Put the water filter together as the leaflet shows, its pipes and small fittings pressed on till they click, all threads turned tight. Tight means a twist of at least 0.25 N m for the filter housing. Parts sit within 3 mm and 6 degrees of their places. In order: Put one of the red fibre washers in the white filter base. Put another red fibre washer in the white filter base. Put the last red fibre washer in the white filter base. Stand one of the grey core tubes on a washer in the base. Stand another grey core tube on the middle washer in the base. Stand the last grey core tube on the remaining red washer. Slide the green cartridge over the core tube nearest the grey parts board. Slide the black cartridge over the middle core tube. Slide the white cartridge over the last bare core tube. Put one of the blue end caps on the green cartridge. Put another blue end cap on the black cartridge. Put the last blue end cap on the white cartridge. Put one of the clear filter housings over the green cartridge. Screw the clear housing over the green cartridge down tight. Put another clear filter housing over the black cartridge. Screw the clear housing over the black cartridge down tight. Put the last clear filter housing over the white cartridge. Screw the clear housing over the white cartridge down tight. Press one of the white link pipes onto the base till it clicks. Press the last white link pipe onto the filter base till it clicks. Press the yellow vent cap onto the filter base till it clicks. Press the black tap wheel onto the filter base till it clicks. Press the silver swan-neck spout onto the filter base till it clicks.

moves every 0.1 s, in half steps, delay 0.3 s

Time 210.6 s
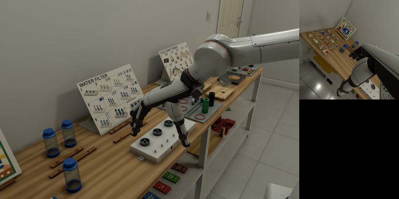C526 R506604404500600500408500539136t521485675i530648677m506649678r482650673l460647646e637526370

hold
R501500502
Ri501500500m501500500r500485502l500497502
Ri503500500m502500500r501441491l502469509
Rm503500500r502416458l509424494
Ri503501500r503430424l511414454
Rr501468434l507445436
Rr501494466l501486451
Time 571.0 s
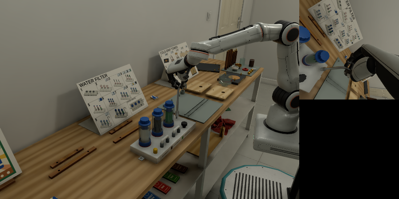C526 R540624550524589539420495560005t522553676i534580678m508579678r485560579l469559572e653551531

R502504503t503534486i496481493r500501500
R502506506
R504506505
R502506503
R503498500
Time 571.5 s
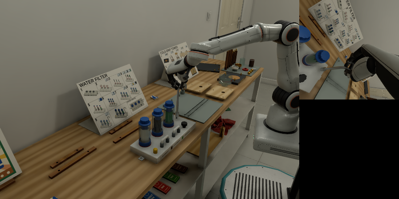C526 R540625551525589539420495560005t521553676i533580678m507579678r485561579l469559572e653551531

R502498503
R502498503
hold
R503498500
hold
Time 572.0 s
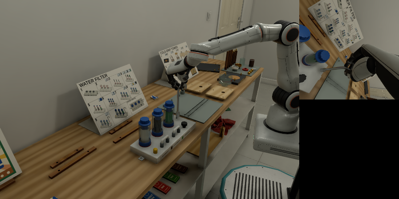C526 R540626551524589539420495560005t521553676i533580679m507579678r486561579l469559572e653551531

hold
R502496503
R502490503
R503486500
R503488500
R503492500
Rt503533486i497480491
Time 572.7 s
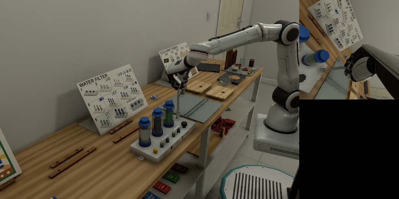C526 R540625551524589539420495560005t521553676i533580679m507579678r486561579l469559572e653551531

hold
hold
hold
R503502500501498504500
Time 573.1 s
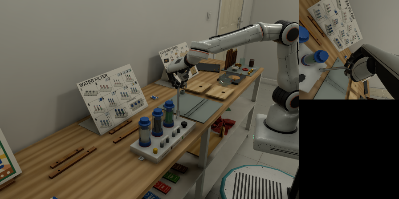C526 R540624551524589539420495560005t521553676i533579678m507579678r486561579l469559572e653551531

R504506499502494509500
hold
hold
hold
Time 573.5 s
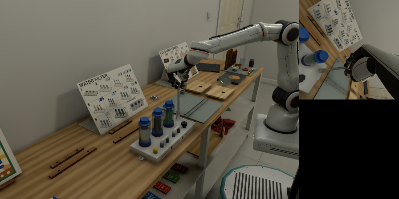C526 R540624551523589540420494560005t521553676i535578678m508580678r486561579l469559572e654551531

hold
R502502503
R504506505
R504506505
R502506503
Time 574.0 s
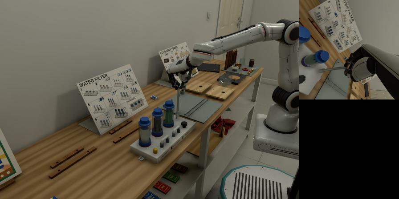C526 R540625551520589541419492558005t521553676i535578678m508580678r486561579l469559572e656550531

R501508502498500501500
R503498500500500500500
hold
hold
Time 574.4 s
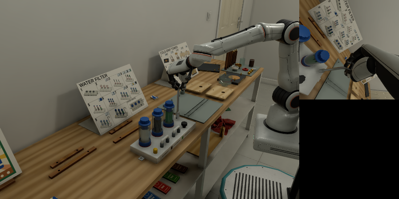C526 R540626551520589541419492558005t520553676i535578678m507580678r486561579l469559572e656550532

hold
Rt505534486
hold
R501498502
R501494502498500501500
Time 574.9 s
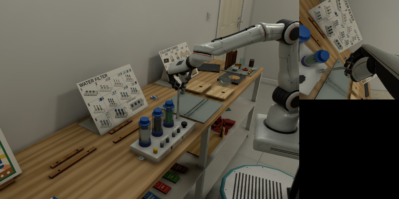C526 R540626551520589541419492558005t520553676i535578678m507580678r486561579l469559572e656550532

R501490502
R504486502
R503488500
R501492502
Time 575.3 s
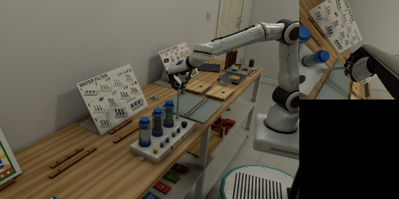C526 R540625551520589540419492558005t521553676i535578678m507580678r486561579l469559572e656550532

R501496502
Ri494480491
hold
hold
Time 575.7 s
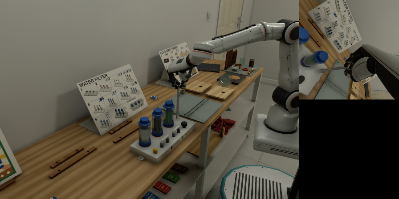C526 R540624551520589540419492558005t521553676i535578678m507580678r486561579l469559572e656550532

R503500500
R504504499501502502500
R503506498
R503508498
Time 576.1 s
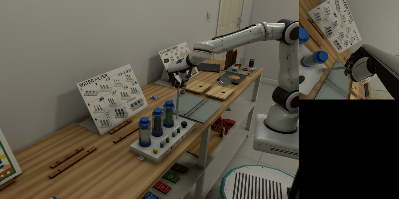C526 R540624551520589540419492558005t520553676i532579678m507579678r486561579l469559572e656550532

R503508500
R502508503501502502500
R504508505
R504510502500500500500
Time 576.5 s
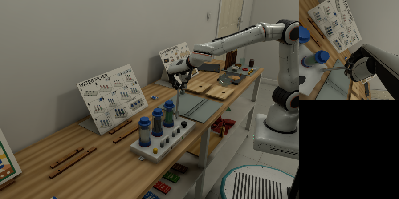C526 R540626551519589541419491559005t520553676i532579678m507579678r486561579l469559572e656550531

R501498502
hold
hold
R504498502
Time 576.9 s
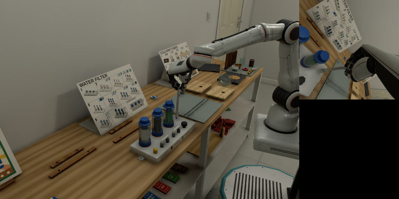C526 R540626551519589541420490559005t520553676i532579678m507580678r486561579l469559572e656550531

hold
hold
R502492503
R502488503
R503486500
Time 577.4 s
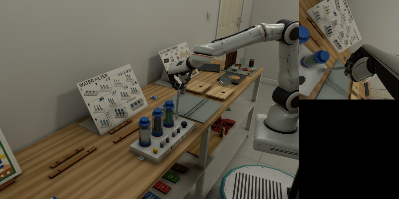C526 R540626551519589541420490559005t520553676i532579678m507579678r486561579l469559572e656550531

R503488500
hold
hold
hold
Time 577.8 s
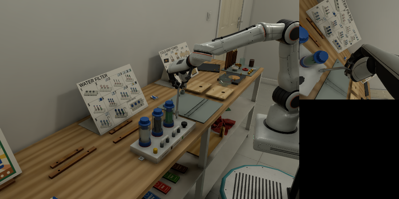C526 R540624551519589541420490559005t520553676i532579678m507579678r486561579l469559572e656550532

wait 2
R503500500
R503504500
R503508500
R504508502
R504508502t505533487
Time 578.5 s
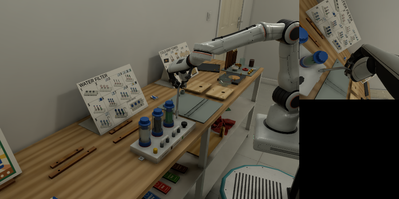C526 R540624551519589541420490559005t520553676i532579678m507579678r486561579l469559572e656550532

R501508502
R501508502
R503506500
R504506502
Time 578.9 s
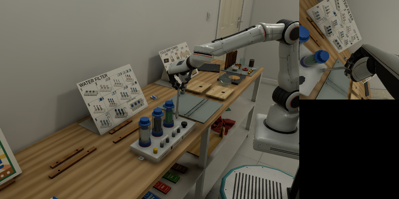C526 R540626551519589541420490559005t520553676i532579678m507579678r486561579l469559572e656550531

R503508500
R501506502
hold
hold
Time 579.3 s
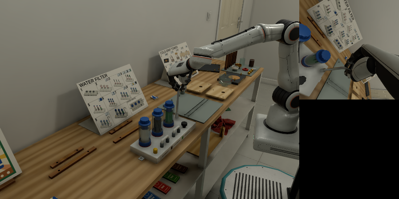C526 R540628551519589541420490559005t520553676i532579678m507579678r486561579l469559572e656550531

hold
R504506502
R504512502
R504516502
R504518502
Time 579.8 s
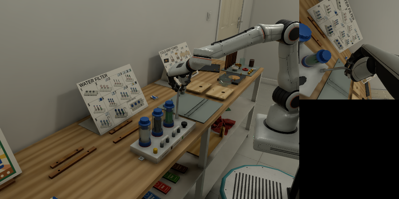C526 R540629551519589541420490559005t520553676i532579678m507579678r486561579l469559572e655551531

R505522504
R505526504
R505524504t506535485i499483493
hold
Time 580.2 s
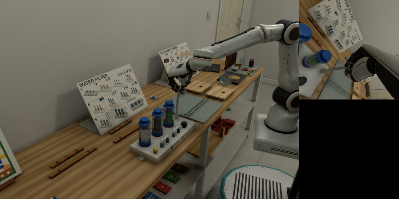C526 R540630551518589541420489559005t520553676i531579678m507579677r486561579l469559572e655551531

R507516502
R504504502
R501488502t504528488i496482493m500489495
R500486500
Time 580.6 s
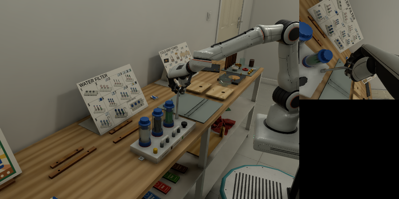C526 R540633552519589541420490559000t521558674i534577677m507573675r486561579l469559572e655551531

R500486500
hold
hold
R503498500
hold
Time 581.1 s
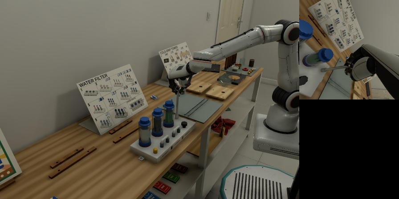C526 R540632552519589541420490559000t521558674i535577678m508573676r486561579l469559572e655551531

R503496500
hold
R503498500500500500500
hold
Ri495482492m500490494
hold
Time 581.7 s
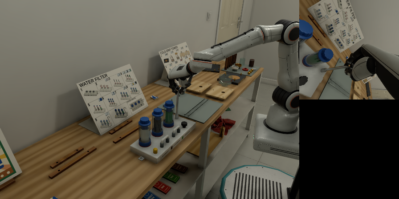C526 R540632552519589541420489559000t521558674i535577678m508573676r486561579l469559572e655551531

R503498500500500500500
Rt503529488i495480491m499489494
hold
hold
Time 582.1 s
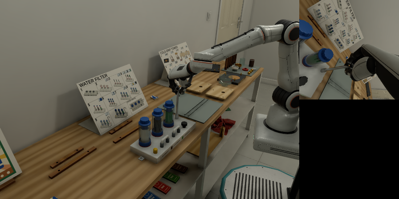C526 R540633552518589542420489559000t521558674i534577677m509573675r486561579l469559572e655551531

Rt502523491i496484493m499491495r501500500l499500500
Rt501509497i499494498m499497498
Rt500499500i500501500m500501500
Rt500499500
Rt500499500i500502500m500502500
R501498502t500498500i500502500m500502500r499500500l501500500
Rt500495500i500506500m500507500r499499501l501499501
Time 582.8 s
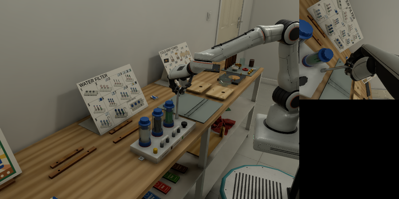C526 R541633552518589542420488559000t521557675i534578678m509574676r487561579l468559572e655551531

Rt500489501i500509500m500513501r499500505l501500504
Rt500489501i500507500r500498505l501499506
Rt500494501r500498509l502497509
Rm500502501r500498507l501498505
